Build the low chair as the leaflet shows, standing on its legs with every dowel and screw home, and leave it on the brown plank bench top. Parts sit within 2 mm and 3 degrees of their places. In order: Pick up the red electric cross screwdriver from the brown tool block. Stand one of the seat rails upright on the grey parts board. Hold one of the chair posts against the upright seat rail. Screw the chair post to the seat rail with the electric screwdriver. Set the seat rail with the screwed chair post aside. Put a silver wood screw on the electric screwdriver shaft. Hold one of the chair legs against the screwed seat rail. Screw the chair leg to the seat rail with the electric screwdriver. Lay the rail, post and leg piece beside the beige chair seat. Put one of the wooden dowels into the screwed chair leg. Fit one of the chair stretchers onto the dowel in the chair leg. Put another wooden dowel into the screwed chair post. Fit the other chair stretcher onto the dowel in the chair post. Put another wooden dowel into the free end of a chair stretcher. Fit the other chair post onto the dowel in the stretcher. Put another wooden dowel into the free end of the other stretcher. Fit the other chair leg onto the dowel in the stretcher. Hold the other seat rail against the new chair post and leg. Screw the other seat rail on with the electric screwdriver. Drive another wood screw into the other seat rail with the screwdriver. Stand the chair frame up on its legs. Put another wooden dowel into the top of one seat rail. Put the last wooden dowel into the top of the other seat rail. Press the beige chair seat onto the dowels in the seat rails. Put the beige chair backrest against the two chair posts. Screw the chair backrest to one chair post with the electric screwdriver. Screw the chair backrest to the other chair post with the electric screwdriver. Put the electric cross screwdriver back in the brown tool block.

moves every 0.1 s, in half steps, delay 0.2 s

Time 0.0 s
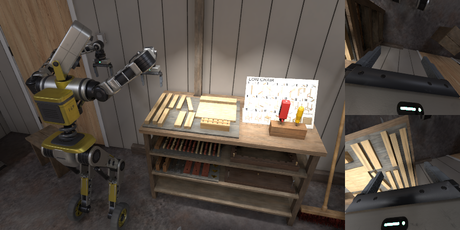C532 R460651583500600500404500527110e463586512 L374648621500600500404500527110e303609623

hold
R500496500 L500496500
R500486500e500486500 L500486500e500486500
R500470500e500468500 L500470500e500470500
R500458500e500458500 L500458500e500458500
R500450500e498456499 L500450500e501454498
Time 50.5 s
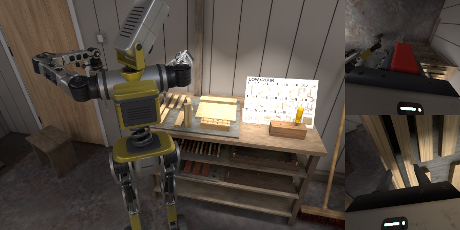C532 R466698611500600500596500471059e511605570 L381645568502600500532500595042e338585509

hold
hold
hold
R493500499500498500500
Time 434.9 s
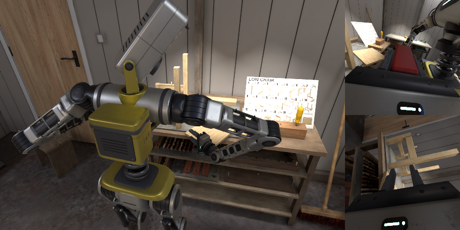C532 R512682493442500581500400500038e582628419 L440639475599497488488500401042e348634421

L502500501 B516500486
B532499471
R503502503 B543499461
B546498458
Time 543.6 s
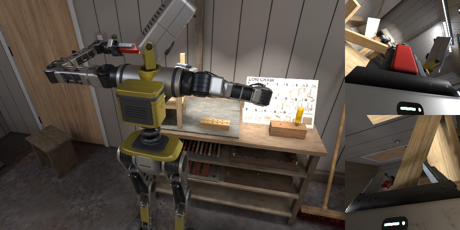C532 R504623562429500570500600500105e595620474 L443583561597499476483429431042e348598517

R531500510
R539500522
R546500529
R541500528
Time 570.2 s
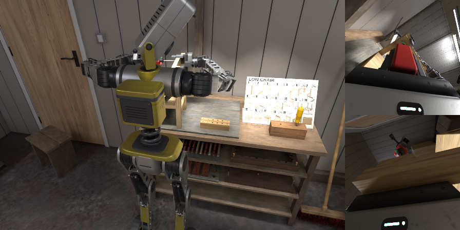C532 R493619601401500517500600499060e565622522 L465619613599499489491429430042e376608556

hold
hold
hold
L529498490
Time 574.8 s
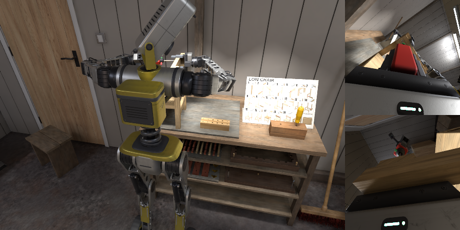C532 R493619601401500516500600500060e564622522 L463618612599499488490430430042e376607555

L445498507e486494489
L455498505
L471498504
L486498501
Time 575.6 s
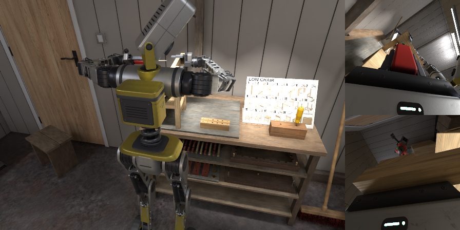C532 R493619601401500516500600500060e564622522 L449618614599499488490430430042e373606553

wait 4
R501500496497496500516 L501486498496496502500
R502500494 L498474499491490508500
R509500492 L496458499486482514500
R520500491 L494448501482478516500
R536500488 L494442501478478518500
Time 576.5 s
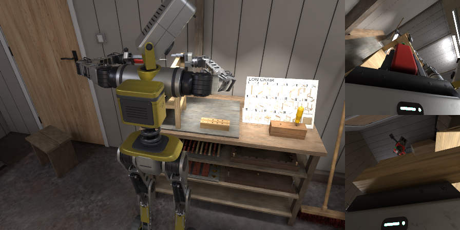C532 R493619600401500514500600499076e565622522 L449615614600503493498426433042e368602550

R545500485 L494442501478476518500
R559498481 L493444499479476519500
R570498480 L493442499479478519500
R576500479 L494442498478476518500
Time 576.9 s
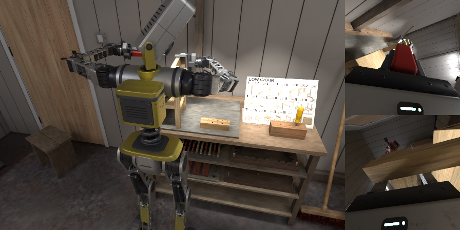C532 R502619597401500514500600498076e570622518 L448603615598518510520418447042e362595544

R572502481 L494444498478476518500
R553500486 L491444498478476518500
R533500491 L491444498478476518500
R517500495 L491444498478476518500e512452502
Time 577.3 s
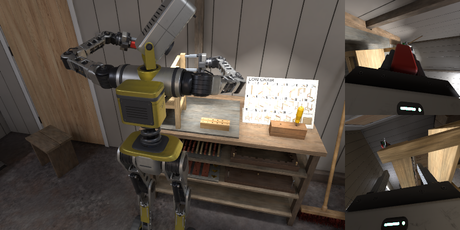C532 R518619593401500514500600498076e576621513 L446589614590537524543415469042e361587541

L491444498478476521500
L493442497479476519500
L491446495479478516500
L493456497483482515500
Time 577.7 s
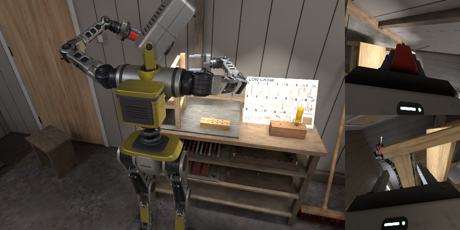C532 R521619592401500514500600498076e576621512 L444578614579553531558419490042e364576542

L496468499488488511500
L498484499495494503500
hold
hold
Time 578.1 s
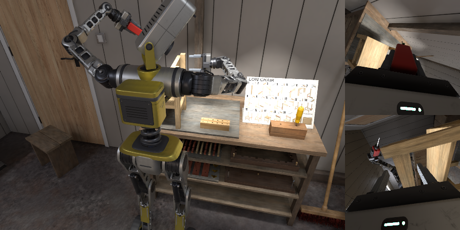C532 R521619592401500514500600498076e576621512 L443570613569564534566425506042e368570543

L500498500500500500500
hold
B499500499
B495500493
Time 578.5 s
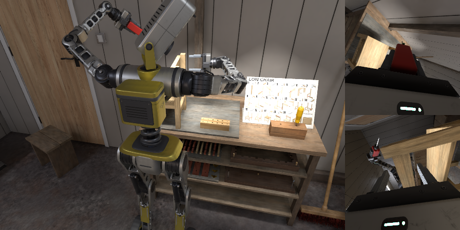C532 R520619592401500514500600498076e576621512 L443570613569564534566425506042e368570543

B488500482
B479501469
R504498495 L502496494 B470501457
B462502447
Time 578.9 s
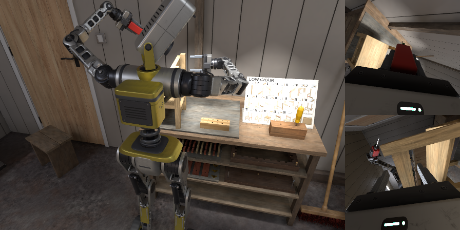C532 R524619587402500517500600498076e577621502 L447570611570564531566425504042e371570543

L501496496 B457502439
R500498497 B453503432
L501498498 B450503428
B449504426
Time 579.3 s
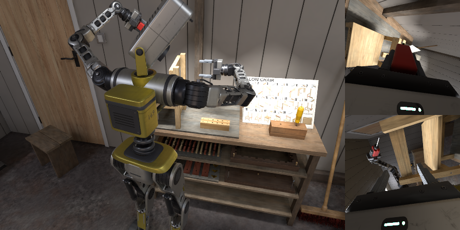C532 R538619559406500534500600498076e575621464 L466570596575564519566425492042e380570543

B449504426
B451503429
B455503435
B460502442
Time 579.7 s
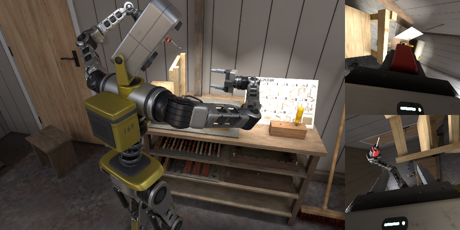C532 R548619520416500555499600498076e562621419 L486570573577564501562425478042e390570540

B466502450
L497498503 B473501461
B481500473
R500500503 B490500486
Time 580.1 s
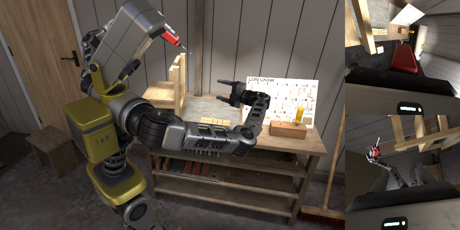C532 R549619490427500568499600499076e548621391 L497570552576564488558425467042e397570537

R499502504 L499500504 B500500494
B509500494
B518500488
B527500480
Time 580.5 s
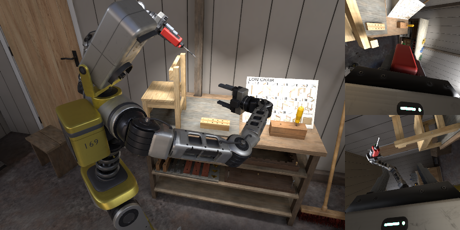C532 R549619484430500571499600499076e546621387 L500570548576564485556425465042e399570538

R504500498 L504500498 B535499473
B543498467
B550498462
B556498458
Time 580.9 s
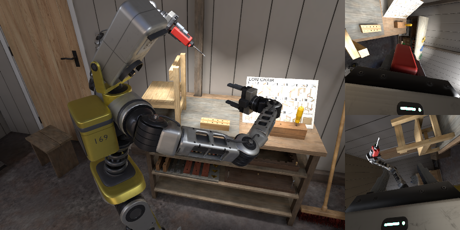C532 R564619483435500576499600499076e556621386 L519570551575564480554425461042e422570548

B560498454
B564497452
L501498498 B566497450
B568497449
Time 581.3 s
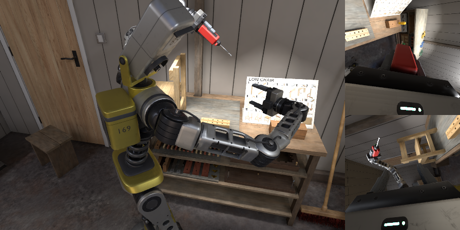C532 R594619479445500584499600499076e573621383 L558570551571564470548425455042e462570563

R501500498 B568496448
B566496449
R500500497 B563497451
L497496497 B560498455
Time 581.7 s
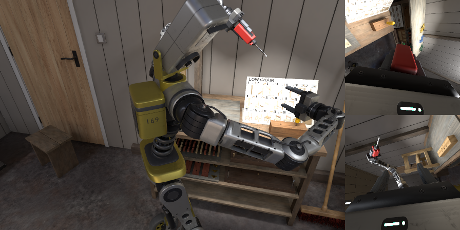C532 R628619468459500591499600499076e592621377 L604570546565564459540425448042e511570572

B555498459
B549498463
B542499468
R497498500 B535499474
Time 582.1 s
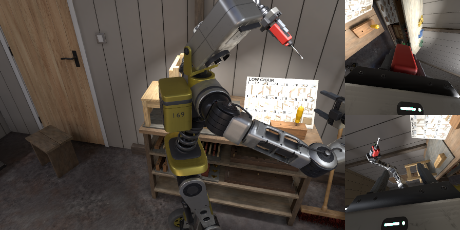C532 R655619455472500596498600499076e606621370 L642570535559564451533425442042e552570573

B526499480
L496496502 B517500486
R496498502 L493496502 B508500493
hold
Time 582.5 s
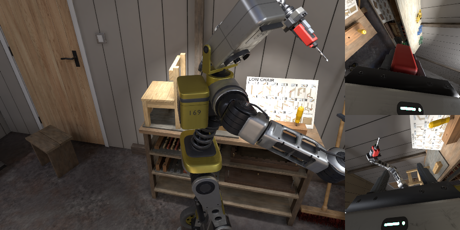C532 R669619446479500598498600499076e613621366 L663570526555564446529425440042e572570572

hold
hold
hold
L497514500502496504500
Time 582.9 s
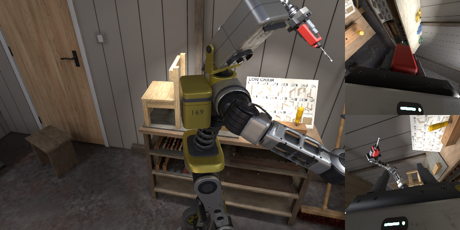C532 R669619445480500598498600499076e613621366 L663570526555564446528425440042e572570572

L494534501506490512500
L490566502509480523500
L487592503515472533500
L483610505517468537500
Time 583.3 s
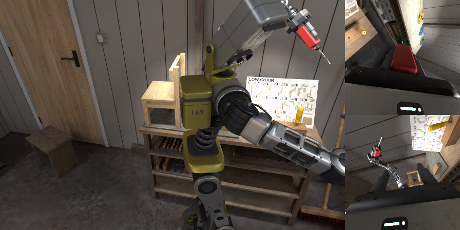C532 R669619445480500598498600499076e613621366 L663576526554569451536429440042e572570572

L481618505518466541500e513492490
L479620504519464544500e524488483
L479618504519464544500e535490479
L479618504517464542500e543494476
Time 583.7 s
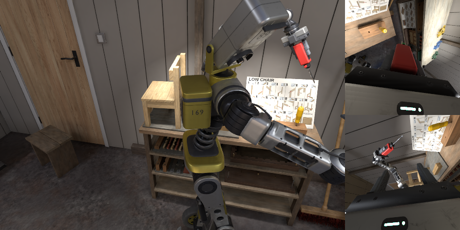C532 R670619445480500598498600499076e613621366 L658604527537590477573457447042e575569571

L477616502518464541500e550500471
L477610502517468537500
L480604502513474531500e550528476
L489596501509482520500e540536486
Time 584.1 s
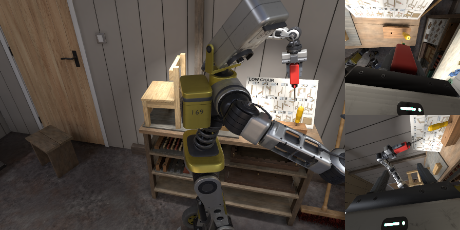C532 R670619445480500598498600499076e613621366 L654627527514599495592486463042e585570565

L494586501505492509500
L497564500
L498542499
L498520499
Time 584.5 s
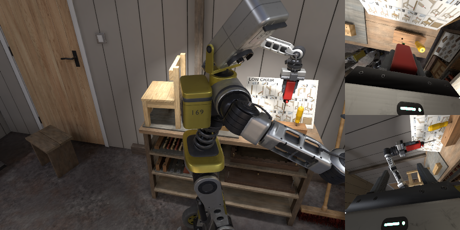C532 R670619445480500598498600499076e613621366 L652650528500600502596500473042e592577563

hold
hold
hold
hold
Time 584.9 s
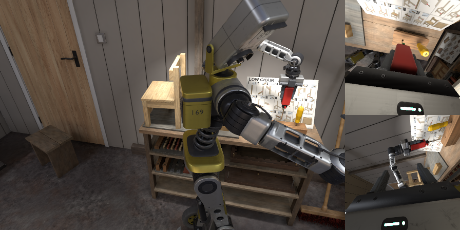C532 R670619445480500598498600499076e613621366 L652653528501600502596500473042e592578563

L501506498
L503514497
L504522495500498500500
L504524495
L503522497
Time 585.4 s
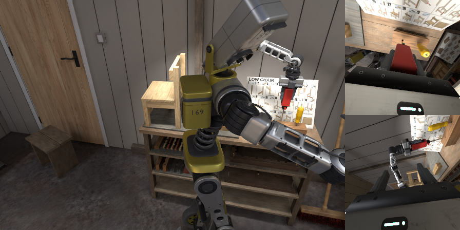C532 R670619445480500598498600499076e613621366 L652656527501600502596500474042e593579562

L501520498
L500516500e503518503
L500514500e501522506
L500508500e500512503
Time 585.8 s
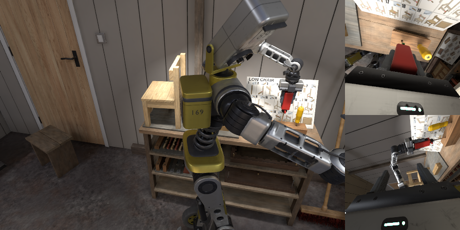C532 R670619445480500598498600499076e613621366 L653661527501600502597500474042e595582562

hold
hold
hold
L500508500
L500520500
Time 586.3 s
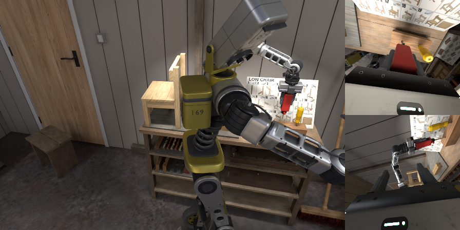C532 R670619445480500598498600499076e613621366 L653662527500600502597500474042e595584562

L500534500
L500540500
L500538497
L500530500
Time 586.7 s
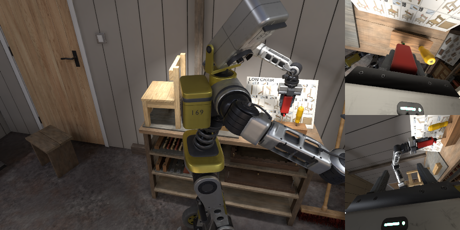C532 R670619445480500598498600499076e613621366 L653668527500600502597500474042e596587561

L500518500
L500512500
hold
hold
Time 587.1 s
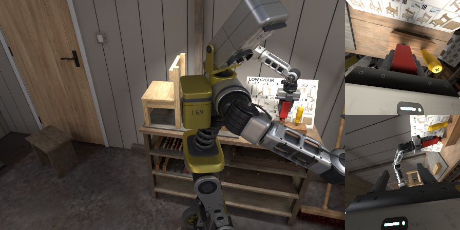C532 R670619445480500598498600499076e613621366 L653674527500600502597500474042e597589561

hold
L500500497500500500530
hold
L500500500
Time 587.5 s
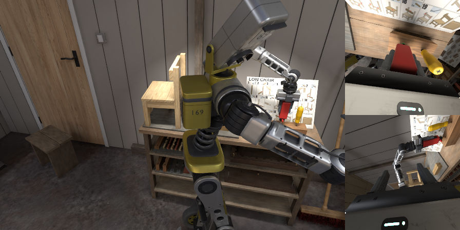C532 R670619445480500598498600499076e613621366 L653675527501600502597500474054e597589561

L499500502
L499492502
L500480500
L500464500
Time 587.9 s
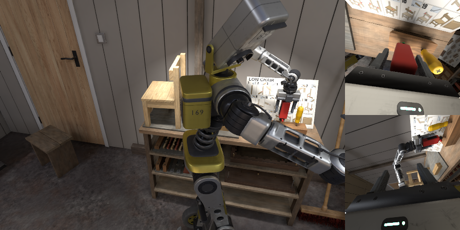C532 R670619445480500598498600499076e613621366 L653674527500600502597500474072e597589561

L500450500
L500442500
L500440500
L498436499e487468503
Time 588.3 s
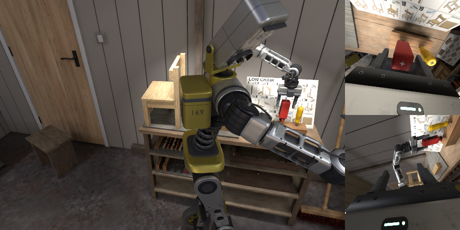C532 R670619445480500598498600499076e613621366 L653664527501600502597500474072e595585562

L497432495
L498428490
L497424485
L497432485
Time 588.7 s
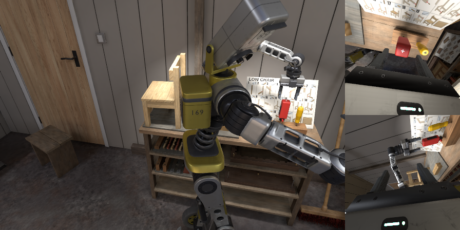C532 R670619445480500598498600499076e613621366 L652649526501600502597500474072e592579563

L499450489
L499472494
hold
hold
